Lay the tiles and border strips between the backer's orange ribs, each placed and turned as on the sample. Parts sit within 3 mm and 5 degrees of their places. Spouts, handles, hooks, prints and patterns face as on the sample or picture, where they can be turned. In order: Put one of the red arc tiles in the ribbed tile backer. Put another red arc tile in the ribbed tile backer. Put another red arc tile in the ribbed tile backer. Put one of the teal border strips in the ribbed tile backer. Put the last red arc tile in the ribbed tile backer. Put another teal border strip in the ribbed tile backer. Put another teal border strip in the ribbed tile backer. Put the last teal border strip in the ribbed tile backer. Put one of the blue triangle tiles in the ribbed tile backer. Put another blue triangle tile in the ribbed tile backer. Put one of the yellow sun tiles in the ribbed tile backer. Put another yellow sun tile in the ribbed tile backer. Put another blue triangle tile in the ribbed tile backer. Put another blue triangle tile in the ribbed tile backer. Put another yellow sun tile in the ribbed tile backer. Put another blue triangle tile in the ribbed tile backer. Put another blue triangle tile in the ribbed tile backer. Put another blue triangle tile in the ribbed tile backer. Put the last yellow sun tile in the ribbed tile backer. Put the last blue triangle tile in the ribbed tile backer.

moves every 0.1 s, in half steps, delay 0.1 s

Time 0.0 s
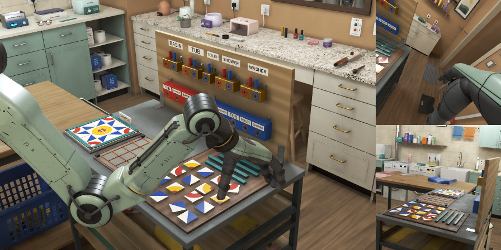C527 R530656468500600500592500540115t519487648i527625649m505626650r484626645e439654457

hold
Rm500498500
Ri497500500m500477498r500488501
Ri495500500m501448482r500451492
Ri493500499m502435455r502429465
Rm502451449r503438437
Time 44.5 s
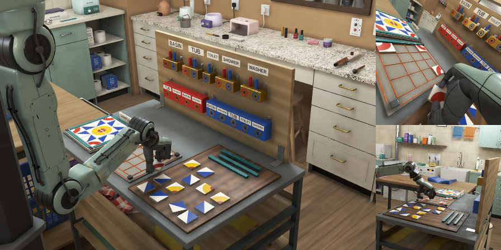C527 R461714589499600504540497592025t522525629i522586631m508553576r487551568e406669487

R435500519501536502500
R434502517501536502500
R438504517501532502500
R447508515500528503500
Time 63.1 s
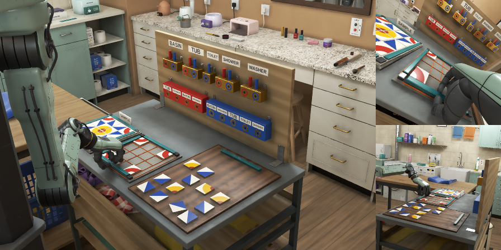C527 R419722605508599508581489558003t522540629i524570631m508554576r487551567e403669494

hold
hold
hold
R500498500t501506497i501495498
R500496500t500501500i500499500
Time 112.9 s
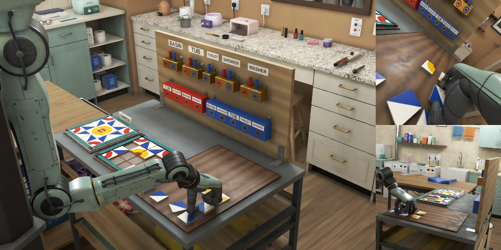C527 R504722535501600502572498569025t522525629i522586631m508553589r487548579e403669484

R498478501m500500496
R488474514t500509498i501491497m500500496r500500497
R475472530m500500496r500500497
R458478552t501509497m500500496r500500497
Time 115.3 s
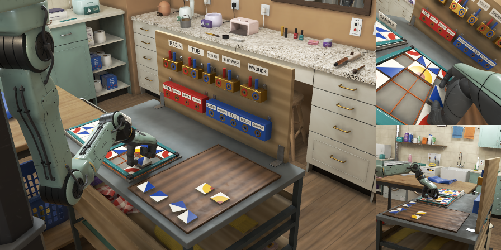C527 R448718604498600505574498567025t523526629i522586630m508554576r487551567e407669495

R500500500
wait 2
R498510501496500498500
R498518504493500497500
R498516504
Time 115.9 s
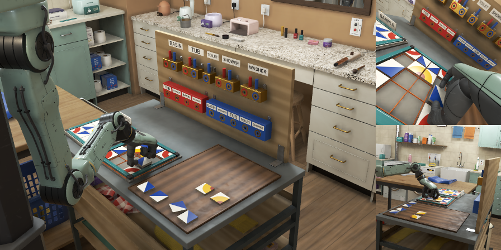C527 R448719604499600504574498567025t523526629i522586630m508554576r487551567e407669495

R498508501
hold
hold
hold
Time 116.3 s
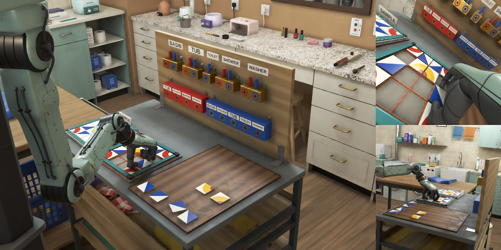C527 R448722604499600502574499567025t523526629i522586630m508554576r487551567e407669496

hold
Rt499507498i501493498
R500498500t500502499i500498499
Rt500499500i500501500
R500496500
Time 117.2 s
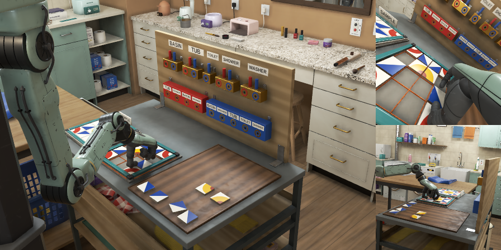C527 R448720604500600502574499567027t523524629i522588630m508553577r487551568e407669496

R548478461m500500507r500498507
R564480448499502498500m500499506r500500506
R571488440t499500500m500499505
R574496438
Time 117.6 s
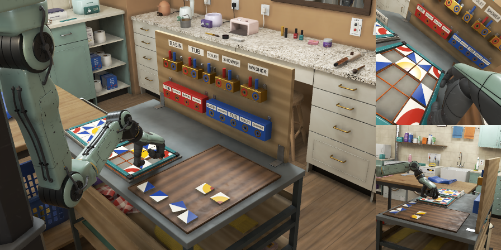C527 R458715596500600502574499567028t523523629i522589630m508553586r487548577e407669492

R577500436499502498500r500500501
R578500437
R577500439499502498500m500500501
R575500437
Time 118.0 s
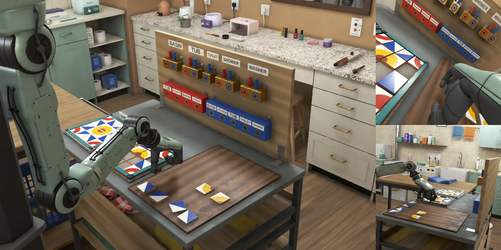C527 R475715582500600502575499566028t522523629i522589630m508552589r487548579e406669488

R575500437499502498500
R575500437499504498500
R577500439
R577502439499502498500
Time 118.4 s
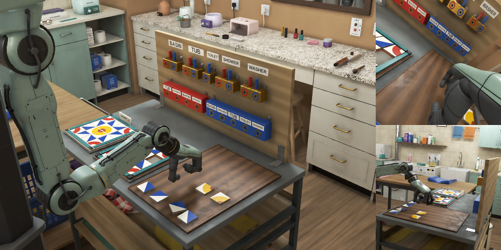C527 R491715568500600502576498565028t522523629i522589630m508552590r487548579e407669488

R577500439
R575502440499502498500
R568512444
R557524452499502498500
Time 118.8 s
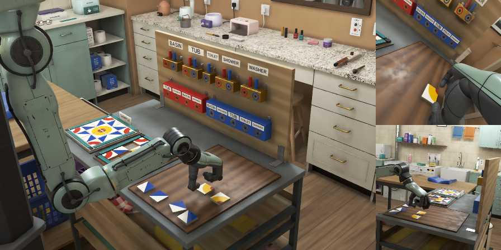C527 R508715555501600502576498565028t522523629i522589630m508552590r487548579e413669490

R540526467
R525524480499502498500
R510522490
R503516498
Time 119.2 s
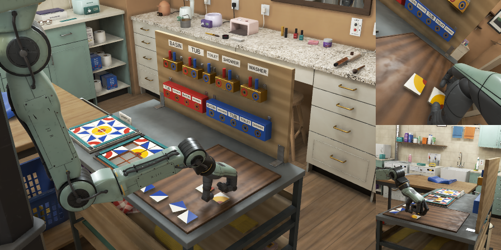C527 R518720547501600502577498564028t522523629i522589630m508552590r487548579e418668490

R500508500
hold
R498502501
hold
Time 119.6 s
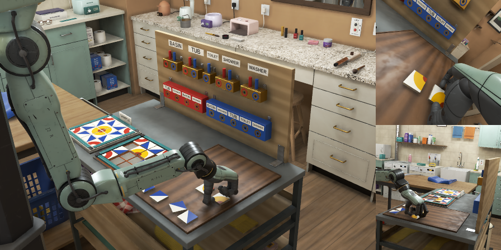C527 R518723546501600501577498564028t522523629i522589630m508552590r487548579e418668490

R500500500
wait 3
Rt500502500i500496500
R502500499t500504500i500495500
Rt500505500i500495500
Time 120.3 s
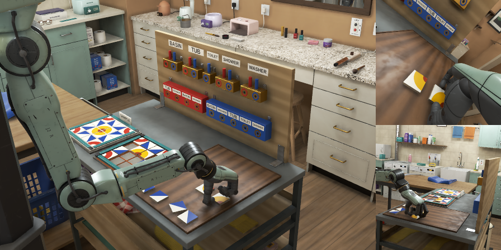C527 R518723547501600501577498564028t522523629i522588630m508552590r487548579e418668490

Rt500503500i500500499
R500496500t500503499i500497499m500500499r500500499
R500492500t501506498i501494498m500500496r500500497
R500484500t501508497i502490497r500500496
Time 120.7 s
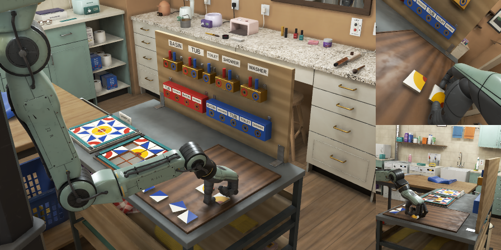C527 R518723546501600501577498564024t522526629i522587630m508552590r487548579e418668490

R498478501m500500496
R487474509500494500500m500500496r500500497
R473472521500486500500m500500496r500500497
R456478538500476500500m500500496r500500497
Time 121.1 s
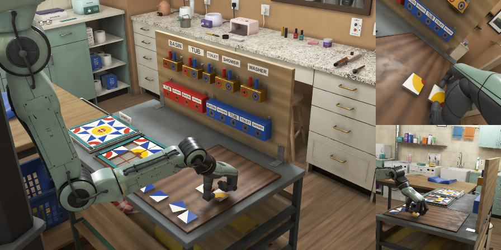C527 R517718547502600502576498565025t522525629i523586631m508552585r487548575e417668490

R443484550500470500500m500500496r500501497
R435492558498466501500m500500496r500501497
R431498561500462503500
R429500562501462502500m500501497r500501497
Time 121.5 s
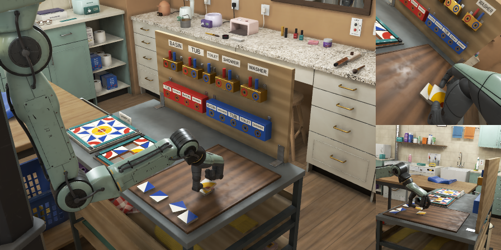C527 R506715557502600501561498580025t522525629i523586631m508552579r487549571e415669490

R429500562501462502500
R431500561500462503500
R431500561500462503500m500501499r500502499
R429500562502462503500
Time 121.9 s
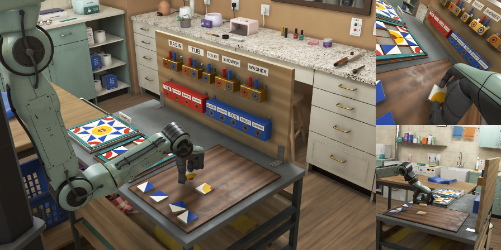C527 R490715571501600500535499594025t522525629i523586631m508553576r487550569e414669492

R429500562502462503500
R431500561500464503500
R431500561500464503500
R430498564502462503500
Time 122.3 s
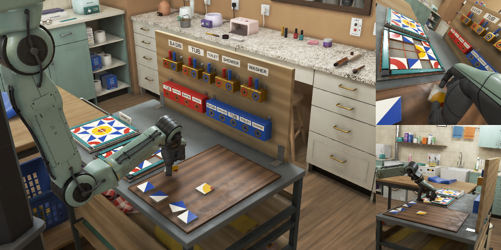C527 R475715584500600500508500600025t522525629i523586631m508554576r487552568e416668495

R429500562502462503500
R429500562501462502500
R429500562500462503500
R430498564501464504500
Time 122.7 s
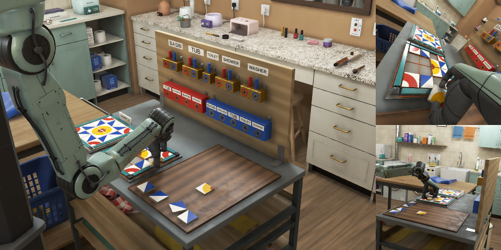C527 R459715598499600500479500598025t522525629i523586631m508554576r487552568e418667502

R432500563502464503500
R431500561502462503500
R432500560501464504500
R439502555500468503500
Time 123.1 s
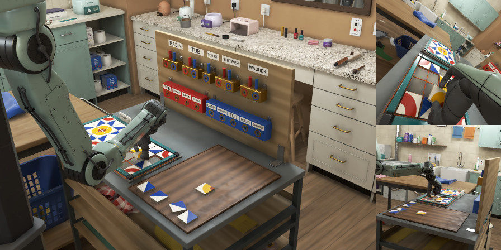C527 R444715612497600499452499588025t522525629i523586631m508554576r487552568e421664513

R447506547501472502500
R461512532501480502500
R477516519501488502500
R490514510501494502500
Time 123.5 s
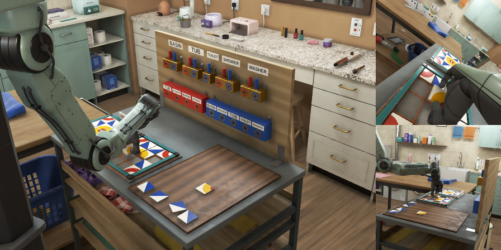C527 R432716622497600498435499576025t522525629i523586631m508554576r487552568e422660524

R498510504
hold
hold
R500500500
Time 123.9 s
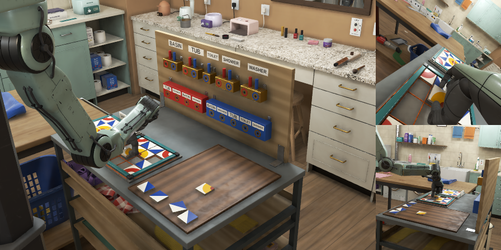C527 R431719623496600498433498574025t522525629i523586631m508554576r487552568e423659526

hold
hold
R502510499501500502500
R502518499
R502514499501500502500
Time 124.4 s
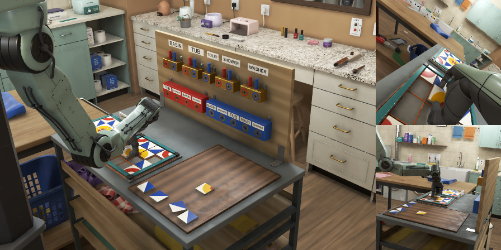C527 R431720623495600499433498574025t522525629i523586631m508554576r487552568e423659526

R501506502501500502500
R500502500
hold
hold
Rt500504499i500495499
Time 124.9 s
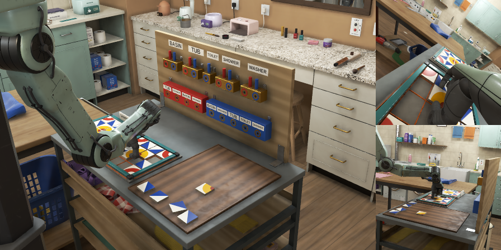C527 R431722623494600499433497574025t522525629i523586631m508554576r487552568e423659526

R500498500t499500500i500499500
Rt500499500i500501500
R500498500
R500492500t500498500i500502500
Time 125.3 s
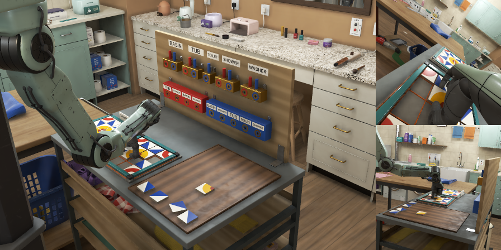C527 R431721623494600499433497574026t522525629i523586631m508554576r487552568e423659526

R500486497t500498500i500503500m500499505r500498505
R508482484m500498509r500497508
R517478468i499501500m500499510r500497508
R525478446m500500507r500499506
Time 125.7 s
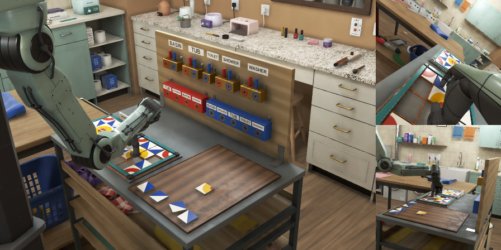C527 R432718621495600499433497574029t522523629i523589631m508552582r487549574e423659525

R534480427499500498500m500500505r500500504
R542488417r500500503
R544498413500500497500
R544502410
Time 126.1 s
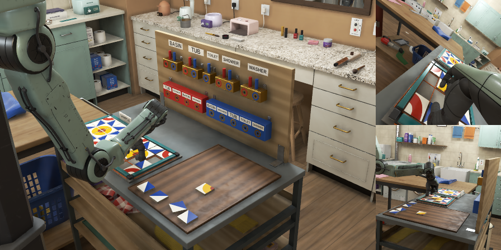C527 R440714605496600500433497574029t522523629i522589631m508552589r487549579e422663514

R544502410m500500501
R543502411
R543502411499500498500
R544500410
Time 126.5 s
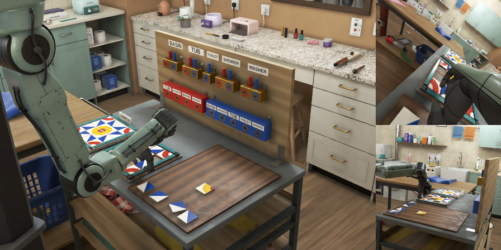C527 R449715585496600501433497574029t522523629i522589631m508552589r487549579e419667503

R544500410499500498500
R544502413499500498500
R544504413499500498500
R540514421
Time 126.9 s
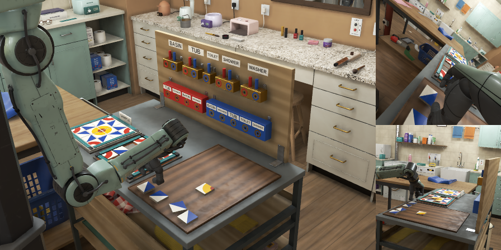C527 R459715566497600502434497575029t522523629i522589631m508552590r487549579e417668495

R532526434499500498500
R523530452
R515526470
R510522486
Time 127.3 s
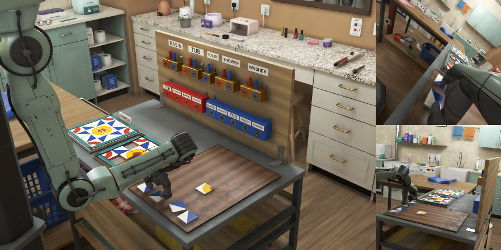C527 R465720553498600503434497575029t522523629i522589631m508552590r487549579e415669491

R502518496
R500510500499500498500
hold
hold
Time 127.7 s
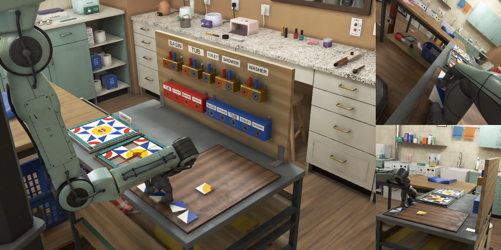C527 R466723552498600502434497575029t522523629i522589631m508552590r487549579e415669491

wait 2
R499502498t500503500i500498500
Rt500504500i501496500
hold
Rt500505500i501495500
